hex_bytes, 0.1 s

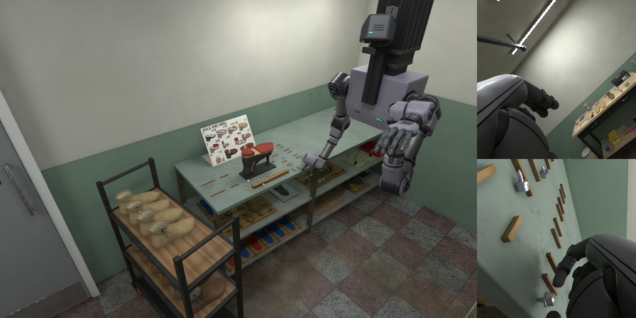R 492 1213 1809, 52 76 38, -42 -16 89, 15, tips 15 26 108, 23 67 110, 5 43 74, -11 40 66, -27 38 60. L 448 499 776, -40 75 -52, 63 64 44, 96, tips 15 12 123, 26 -105 124, 5 -106 125, -16 -106 122, -40 -102 103. Base. Camera 1232, -2 54 84, 100 3 0

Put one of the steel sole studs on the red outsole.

809806807800800800D7E800800800800800800800800800800800800800800800800800800800800800000800800800800800800800800800800800800800800800800800800
